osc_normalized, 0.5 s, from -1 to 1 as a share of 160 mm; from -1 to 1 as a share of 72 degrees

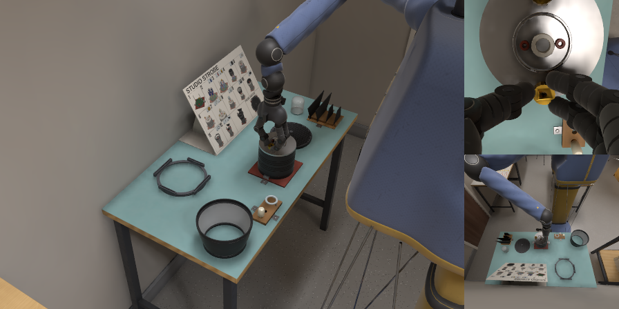R 578 -289 922, -3 0 -100, -99 9 3, 12, tips 0 -19 176, 15 14 177, -15 19 178. Base. Camera -36 996 2070, 40 -65 -65, -85 -52 0

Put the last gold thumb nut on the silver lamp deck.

[-0.002, -0.004, -0.030, 0.000, 0.000, 0.000, 1.00, 0.000, 0.000, 0.000, 0.000, 0.004, 0.006, 0.000, 0.000, 0.000, 0.000, 0.000, 0.000]
